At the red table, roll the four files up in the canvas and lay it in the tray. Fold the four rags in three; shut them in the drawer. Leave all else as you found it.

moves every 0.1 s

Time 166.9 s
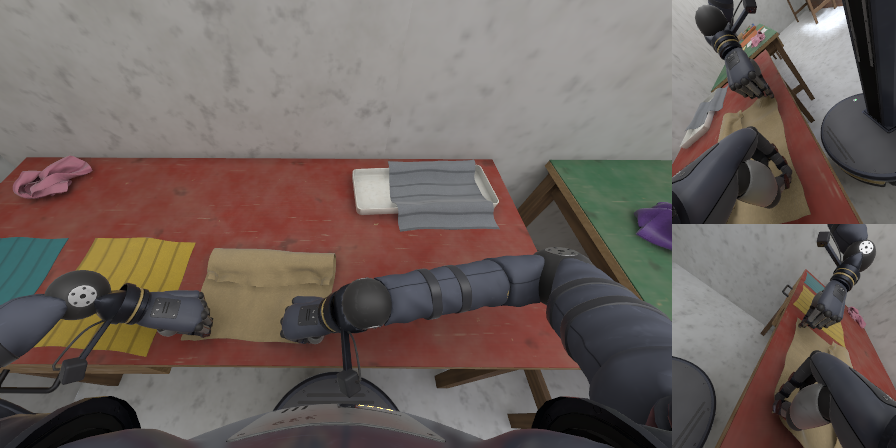C555 R483645281499600500400499508000t515538624i517549625m506544563r490541557l479540552e587599294 L430646284502600500400502493000t513456621i517449623m507455563r490457556l478458551e364573224 E500554

R501490503500499499500r499501499l500501499 L501489501t503502504i499496503m500501511r500503510l501503508
Rr500502499
Lt502500502i499498502
R500501500 L500501500i500504500
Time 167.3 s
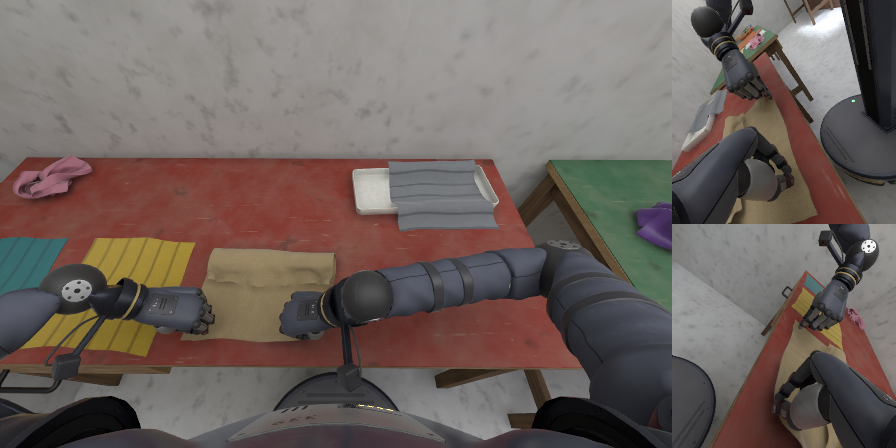C555 R484642282499600500400499508000t515538624i517549625m506545563r490543556l478541551e587598295 L430643285501600500400501495000t514459625i516445626m507457573r490460565l479461559e364571225 E500554

Lt501491497i501508497
L499501500t501496498i501503498
Lt501510500i499490500
L498502499t501522500i499480500
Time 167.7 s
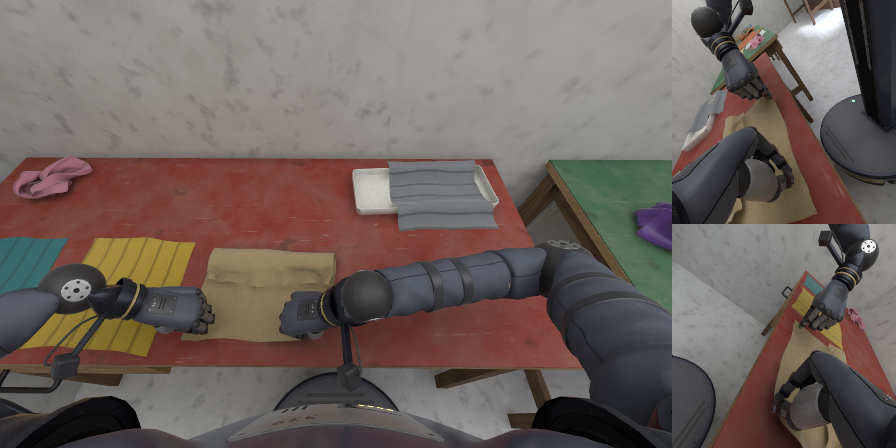C555 R483642282499600500400499508000t515538624i517549625m506545563r490543556l478541551e587598296 L429643285501600500400501495000t515459624i516445625m507456574r490460566l479461559e364571225 E500554

L496502499t500523501i498480501
L495502499
L496502500t500507500i500495500
L497503500
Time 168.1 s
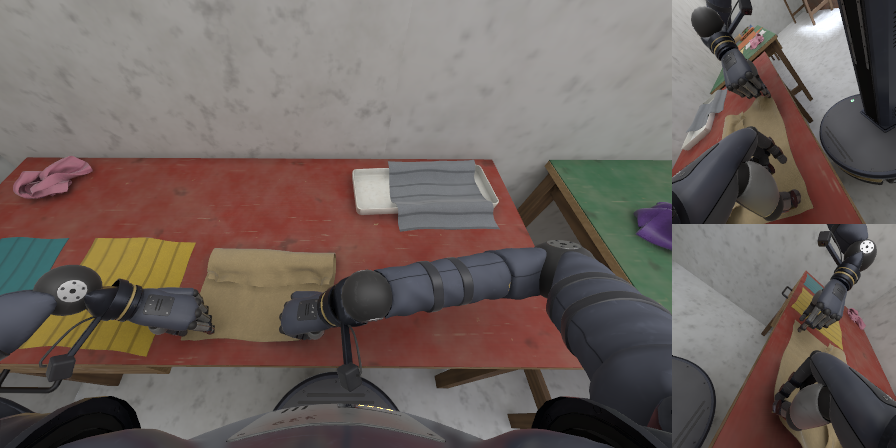C555 R483642282499600500400499507000t515538624i517549625m506545563r490543556l478541551e587598296 L428644285501600500400501495025t515481625i515425626m507456574r490460566l479461559e364572223 E500554

L497504500500499500500
L497504500
L498504500
L499505500
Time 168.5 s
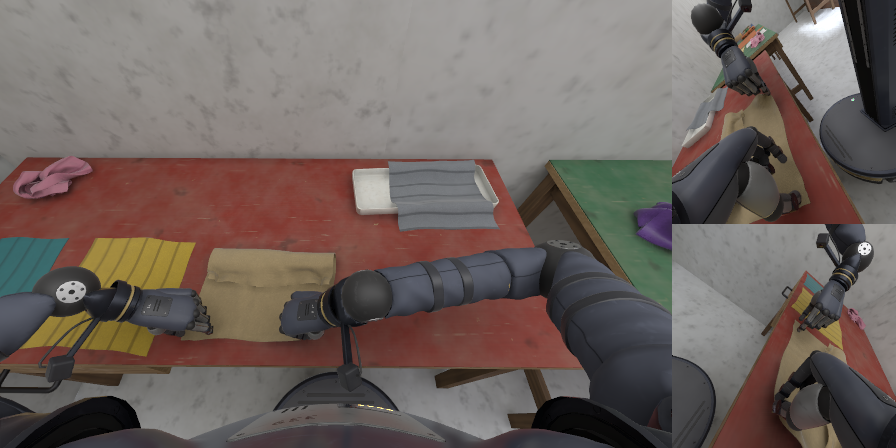C555 R483642282499600500400499507000t515538624i517549625m506545563r490543556l478541551e587598296 L426645285501600500400501494026t515482624i515425626m507456574r490460566l479461559e364572222 E500554

L500506500
L500505500
L500505500
L500504500
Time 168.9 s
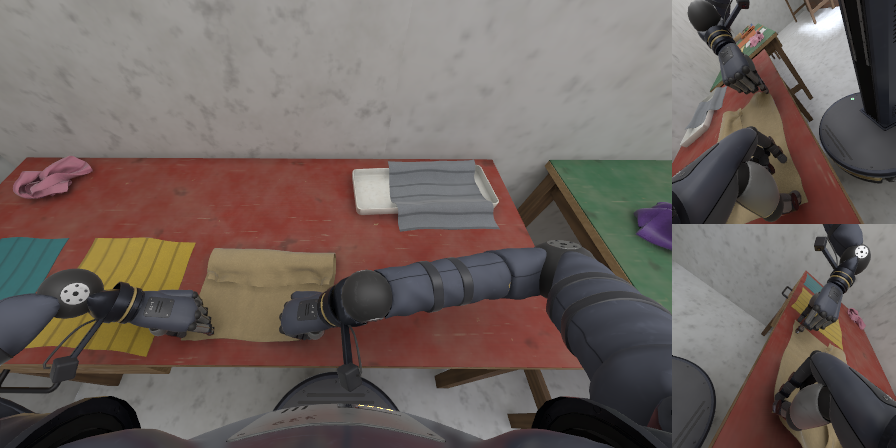C555 R483642282499600500400499508000t515538624i517549625m506545563r490543556l478541551e587598296 L426647285501600500400501494026t515482624i515425626m507456574r490460566l479461559e364573223 E500554

L500504499
hold
hold
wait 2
L500502500
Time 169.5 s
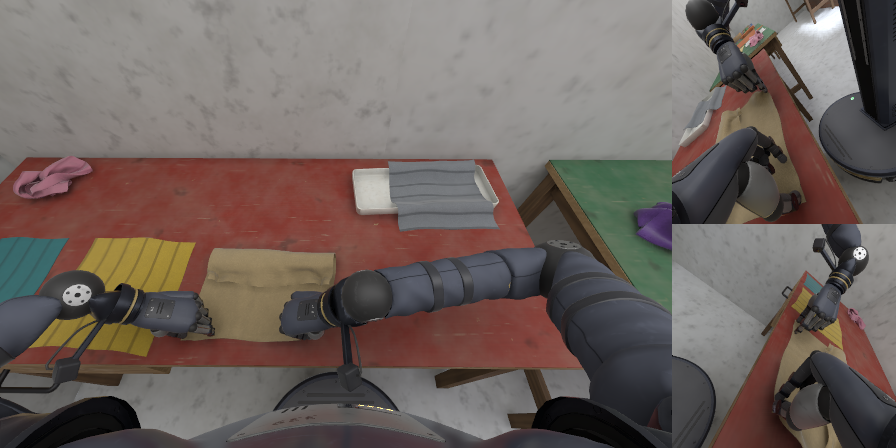C555 R483642282499600500400499508000t515538624i517549625m506545563r490543556l478541551e587598296 L426648284501600500400501494026t515482624i515425626m507456574r490460566l479461559e364573223 E500554

L500504500
L500504500
L500505500
L500505500500500499500
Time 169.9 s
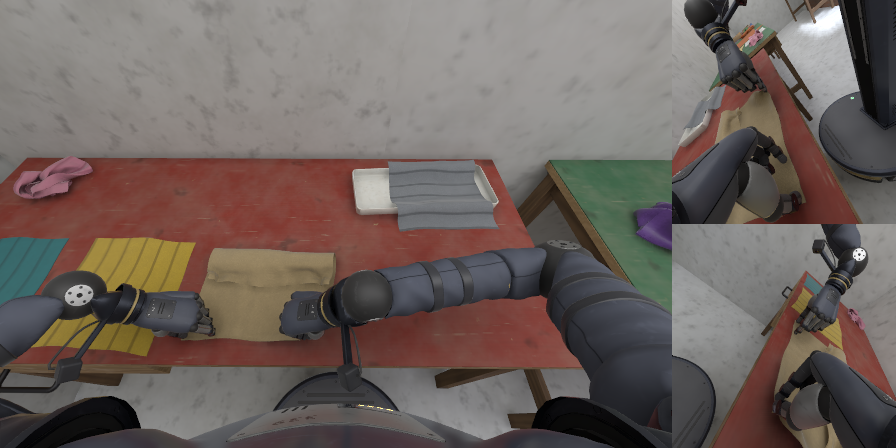C555 R483642282499600500400499507000t515538624i517549625m506545563r490543556l478541551e587598296 L426648285501600500400501494027t515482624i515426625m507456574r490460566l479461559e364574223 E500554

L500504500
Li499499500
hold
Lt499498500i499498500
hold
Lt499494500i500505500
L501504500
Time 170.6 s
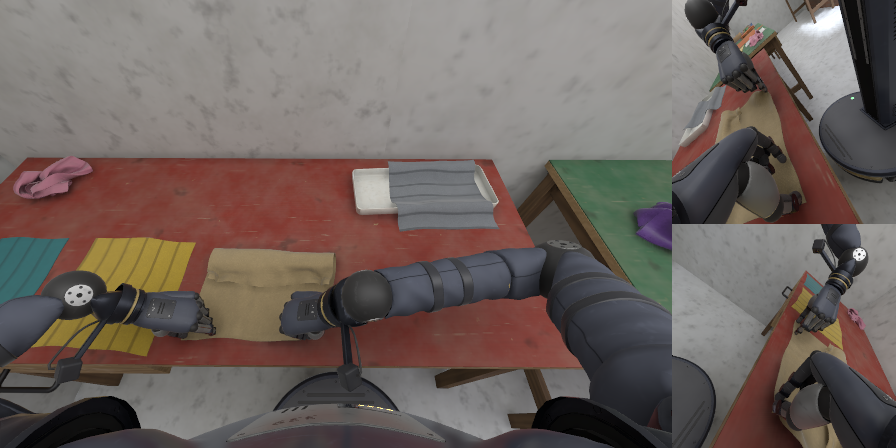C555 R483642282499600500400499508000t515538624i517549625m506545563r490543556l478541551e587598296 L426648285501600500400501494027t515482624i514425625m507456574r490460566l479461559e364574223 E500554

L502503500t500495500i501506500
L503503500t500495500i500506500
L503503500t500495500i500506500
L503504500i500506500
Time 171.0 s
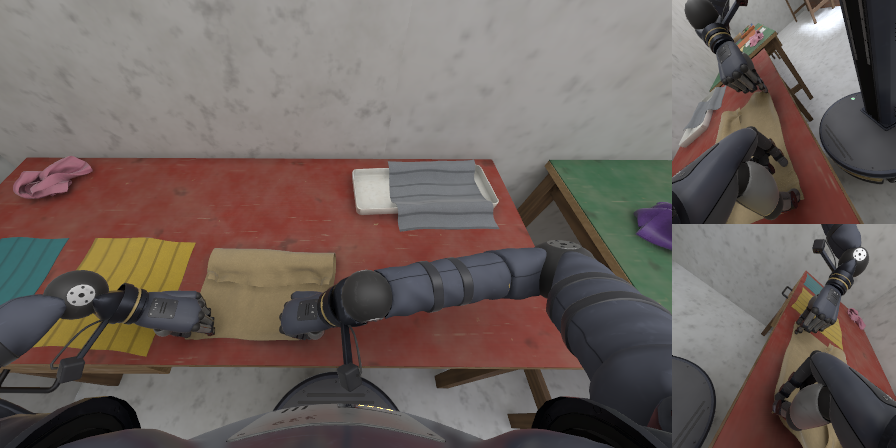C555 R483642282499600500400499508000t515538624i517549625m506545563r490543556l478541551e587598296 L427648285501600500400501494019t514478625i515432626m507456574r490460566l479461559e364574224 E500554

L503504500t501494500i501507500
L503504499t501494500i501507500
L502504499t501494500i501507500
L502504499t501494499i501508499
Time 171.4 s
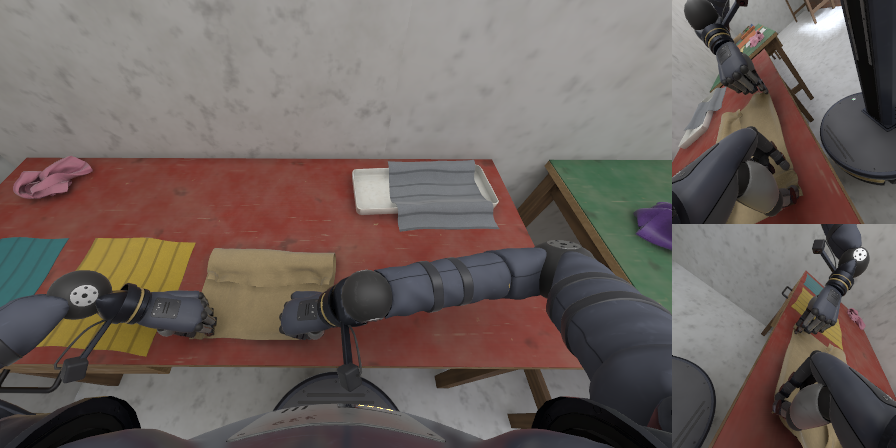C555 R483642282499600500400499508000t515538624i517549625m506545563r490543556l478541551e587598296 L429648285502600500400502494012t515474625i515438626m507456574r490460566l479461559e364574224 E500554

L502505499500500500500t501493499i501508499
L502504500i501508499
L502504500t500496500i501505500
L502504499t500496500i500501499
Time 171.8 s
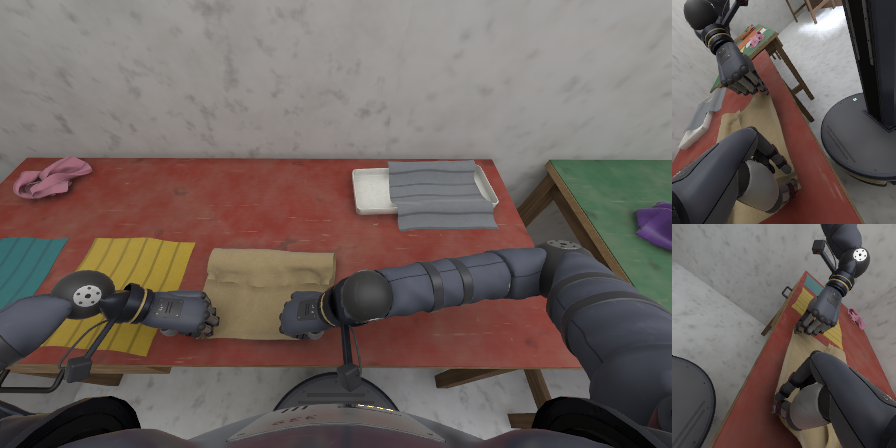C555 R483642282499600500400499508000t515538624i517549625m506545563r490543556l478541551e587598296 L430648285502600500400502494003t515468624i516444626m507456574r490460566l479461559e364575225 E500554

L501504499
L502505499t500496500
L502504499t500496500
Lt500495500i500498500
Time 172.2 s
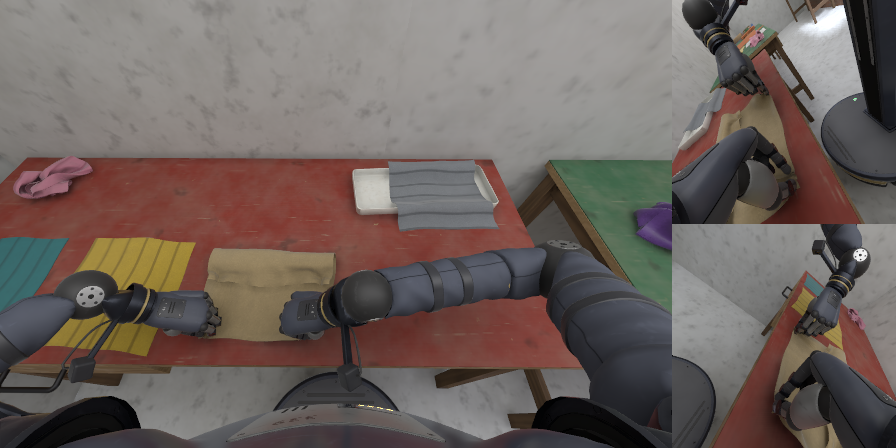C555 R483642282499600500400499507000t515538624i517549625m506545563r490543556l478541551e587598296 L431648285501600500400501494001t515466624i516444625m507456574r490460566l479461559e365575225 E500554

Lt501495500
Lt501494500
Lt500494500i499498501
Lt500494500
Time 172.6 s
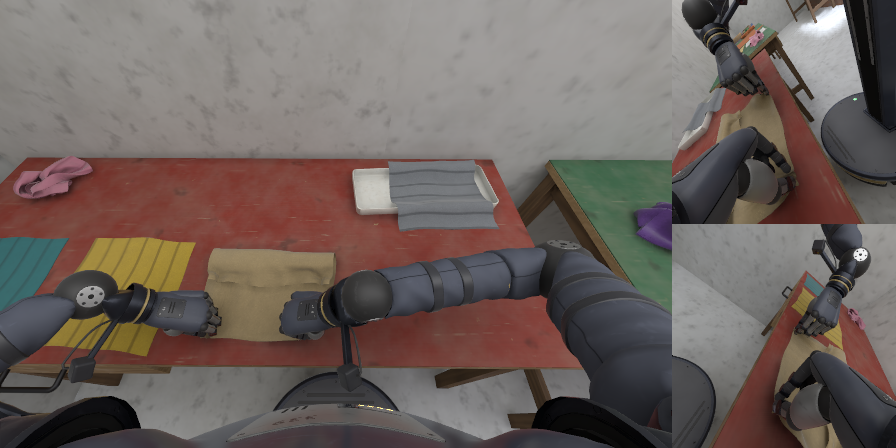C555 R483642282499600500400499507000t515538624i517549625m506545563r490543556l478541551e587598296 L431648285501600500400501494000t515462625i516442625m507456574r490460566l479461559e365575225 E500554

Lt501493499i500499500
Lt501493499
L500505500t501494498i501505499
Lt502481492i503519493m500500498r500499498l500499499
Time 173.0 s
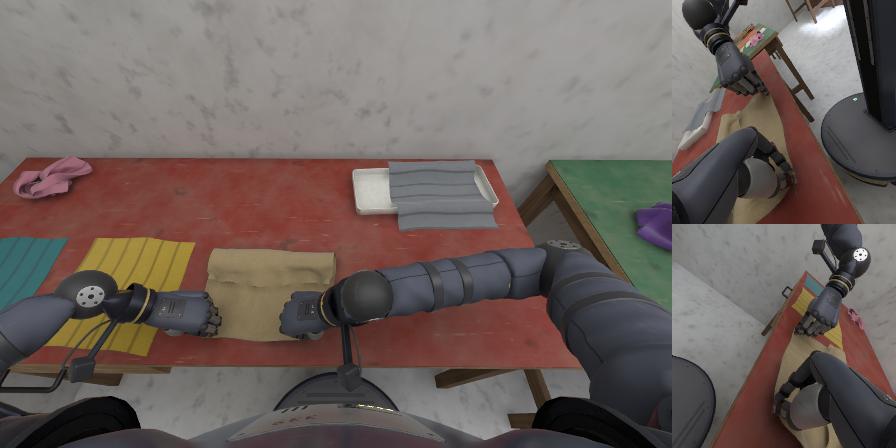C555 R483642282499600500400499508000t515538624i517549625m506545563r490543556l478541551e587598296 L431648285501600500400502494000t515458625i516441626m507456574r490460566l479461559e365575225 E500554

L500505499t504469484i506531485m500500497r500500497l500500497
L500503499t506463478i508536479m500500497l501500497
R500500501 L499500500m500500497r500500497l501500497
R500499501 L499495501500501501500t505464479m500500497r500500497l501499497
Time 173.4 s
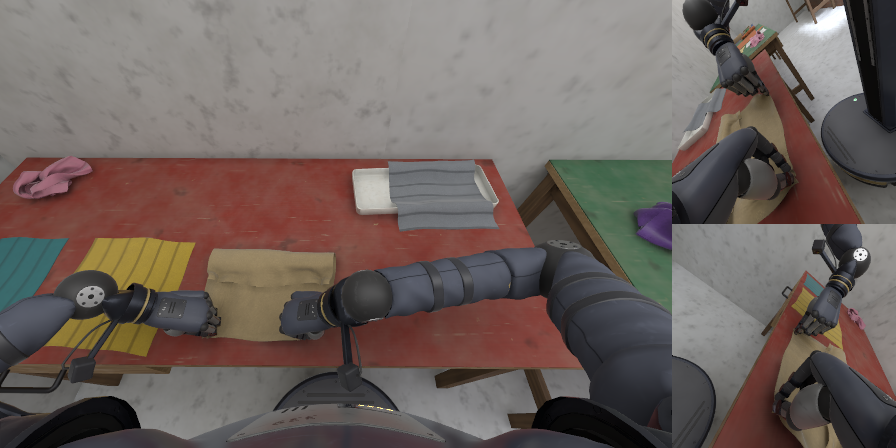C555 R484642282499600500400499508000t515538624i517549625m506545563r490543556l478541551e587598296 L431648285502600500400502494000t515457624i516443625m507456571r490460563l479461556e365575225 E500554

R500499501 L500491501m500500497
R500498501500499500500 L500489502500501500500m500500497r500500497l500500498
R500497501 L500488503499501500500m500500497l500500498
R500495503 L500488504499501501500m500500497r500499497
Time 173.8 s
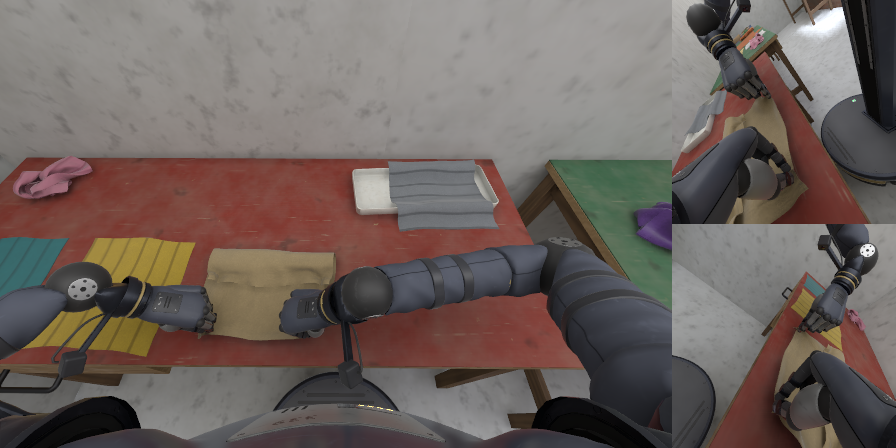C555 R484641283499600500400499507000t515538624i517549625m506545563r490543556l478541551e587597296 L431643286501600500400501495000t515457624i516443625m507456567r490460559l479460553e364572226 E500554

R500493505499500500500 L500487506499501501500m500500497l500499498
R501490507498500500500 L500485507498500500500m500500497
R501486509497500500500 L500484509497500500500m500499498r499499499l500499499
R501484511497500500500 L500483511497500500500l500499499
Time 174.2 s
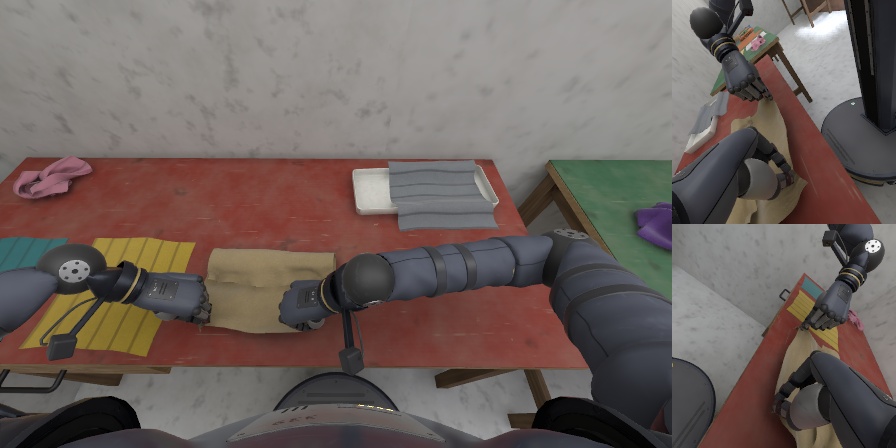C555 R484636286499600498400500506000t515538624i517549625m506545563r490543556l478541551e587593299 L431636289500600497400500496000t515457624i516443625m507456563r490459557l479459551e362569231 E500554

R501484513496500500500 L500483513497500500500r499499499
R501484514496500499500 L500484513497500500500r500499499
R501484515497500500500 L500485514496500500500r500498499
R501485514497500500500 L500485514496500500500
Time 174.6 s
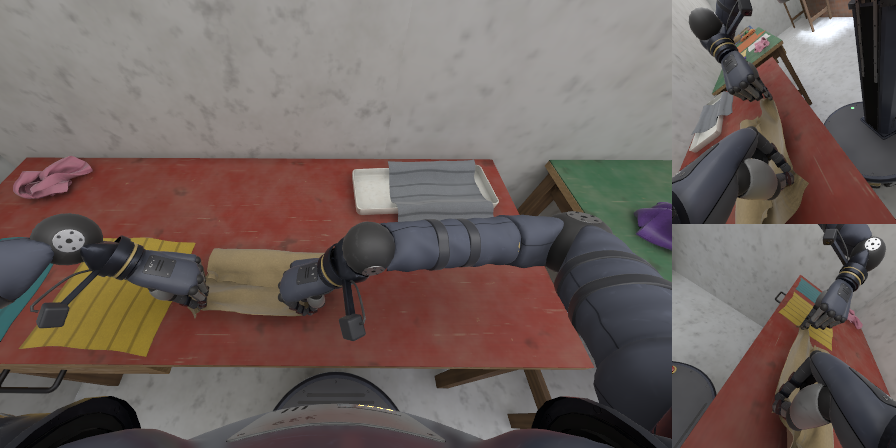C555 R484628291500600492400500506000t515538624i517549625m506545563r490543556l478541551e588587302 L431629294500600492400500496000t515457624i516443625m507455563r490458556l478459551e363570237 E500554

R501486515497500500500 L501485515497500500500
R500486516496500500500 L501486516497500500500
R500487517496500500500 L500488517497500500500
R501489518497500500500 L500489518497500500500
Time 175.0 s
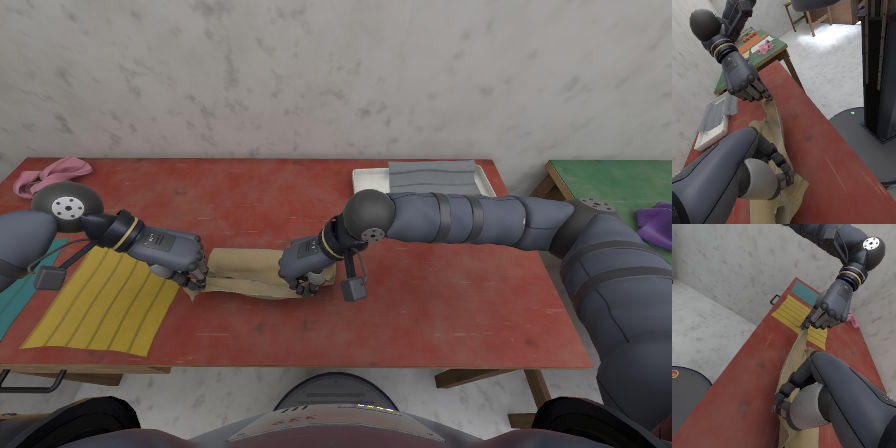C555 R484622298500599487400501506000t515538624i517549625m506545563r490543556l478541551e588582304 L431622301500599487400500496000t515457624i516443625m507455563r490457556l478459551e365578244 E500554

R501491519497500500500 L500490519496500500500
R501492520496500500500 L501492519496500501500
R501493521496500500500 L501493520497500501500
R501494521497500500500 L500494521497500500500
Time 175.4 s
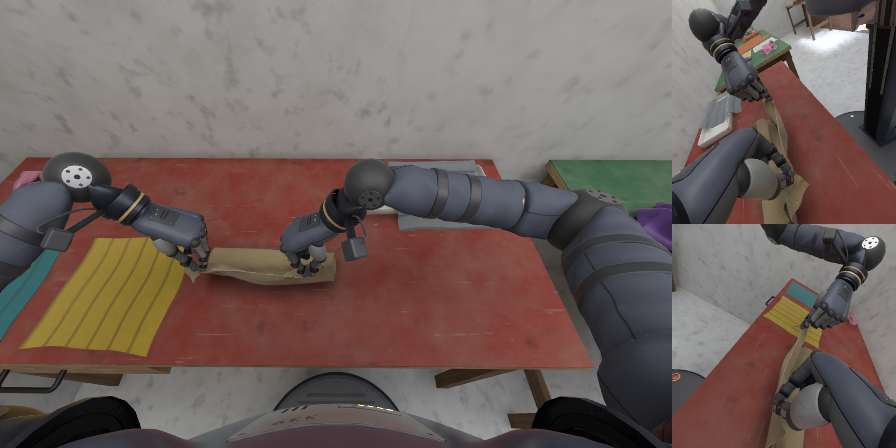C555 R485618307500598481400501506000t515538624i517549625m506545563r490543556l478541551e587579306 L431618310500598481400499496000t515457624i516443625m507455563r490457556l478459551e370585254 E500554

R501495521497500500500 L500496521497500500500
R501497522497500500500 L500497521497500500500
R501498522497500500500 L500498521497500500500
R500500522496500500500e494496504 L501500521496500500500
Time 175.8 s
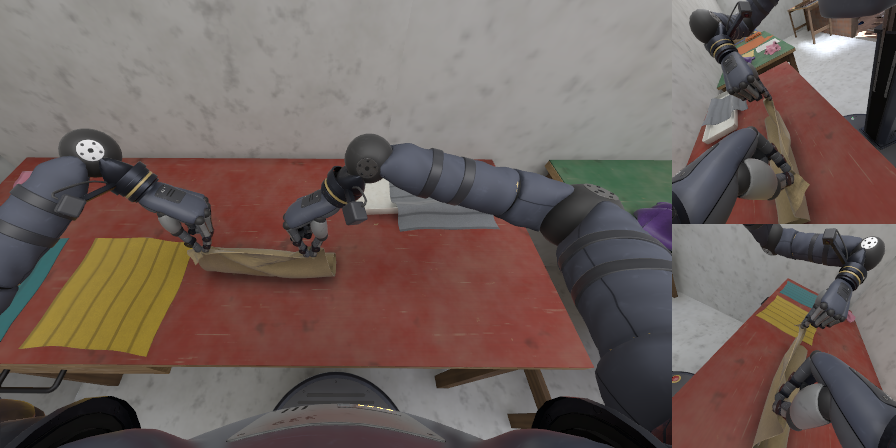C555 R485616316500597477400501506000t515538624i517549625m506545563r490543556l478541551e585578307 L431616319500597476400499496000t515457624i516443625m507455563r490457556l478459551e375589264 E500554

R501503521496500500500 L501502521496500500500
R501505521497500500500 L500504522497500501500
R501506521497500500500 L500506521497500501500
R501507521497500500500 L501507520497500500500
